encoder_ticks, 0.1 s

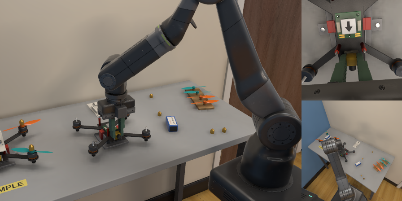R joints -49 38 91 1 51 -127, 414 318 56, -1 1 -100, -7 -100 -1, 18. Torso joints 418. Camera -379 734 624, 74 -51 -45, -56 -83 3
1485,2482,3087,2055,2623,604,18,418

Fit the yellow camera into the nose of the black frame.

1485,2498,3091,2057,2605,603,0,416
